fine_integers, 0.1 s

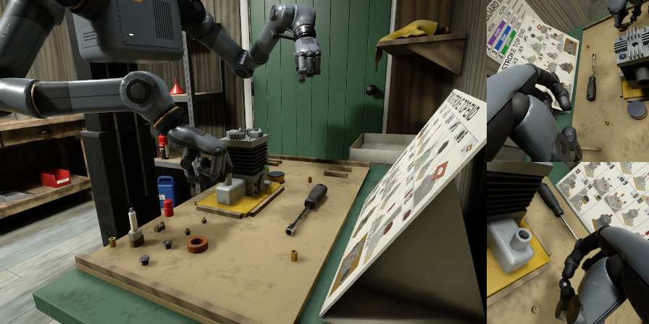R 472 -206 97, 0 0 -100, 88 48 0, 3, tips 17 31 108, 25 57 110, 6 45 63, -14 43 57. L 517 195 284, 0 0 -100, -55 84 0, 10, tips 18 -28 107, 26 -65 109, 6 -44 75, -13 -40 67. Base. Camera 848 -650 301, -53 81 -26, 84 54 -5
47151,-20551,9685,-16027,-27016,-16,321,1738,3113,10775,2480,5675,10969,560,4493,6318,-1357,4297,5662,51707,19521,28431,9011,-30089,44,1003,1759,-2783,10730,2562,-6508,10864,560,-4364,7530,-1311,-4035,6685,0,0,0

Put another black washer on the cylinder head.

47935,-15796,14325,-16850,-26500,-22,0,1883,3815,10476,2380,5065,10625,560,4465,6379,-1348,4305,5663,51744,19517,28415,9010,-30087,48,1024,1755,-2824,10735,2553,-6516,10861,560,-4366,7541,-1315,-3965,6642,0,-1,-4
